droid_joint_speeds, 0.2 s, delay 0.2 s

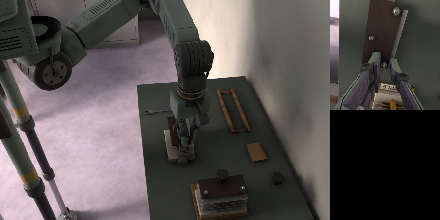R joints -22 109 82 120 70 87 -7, 530 -266 867, 0 0 -100, 100 -4 0, 16. Torso joints 582. Base. Camera 260 -808 1528, 26 68 -69, 93 -36 -1

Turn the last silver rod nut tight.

[-0.01, 0.00, 0.00, 0.02, 0.00, -0.01, -2.19, 0.87, 0.002, 0.000, 0.000, 0.00]
